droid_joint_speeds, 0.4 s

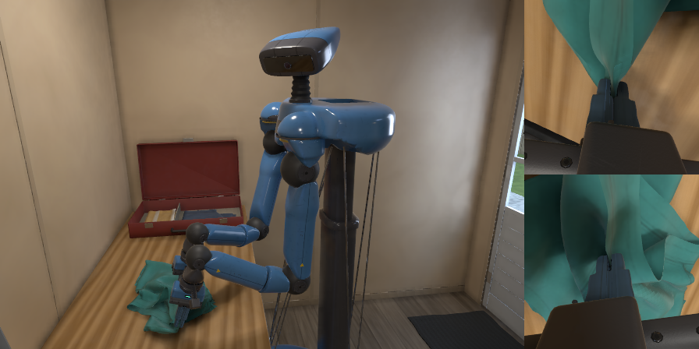R joints -44 16 97 -13 -99 -63, 474 90 74, 33 0 -94, 92 22 32, 2. L joints 7 -4 123 2 -100 -94, 458 251 72, 32 0 -95, -95 -4 -32, 5. Torso joints 665. Base. Camera 297 1166 785, -11 -96 -27, -99 12 -2

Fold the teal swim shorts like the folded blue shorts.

[-0.13, 0.10, -0.28, 0.00, 0.10, 0.19, 1.00, 0.21, -0.03, -0.11, 0.05, 0.07, -0.20, 1.00, 0.000, 0.000, 0.000, 0.000]
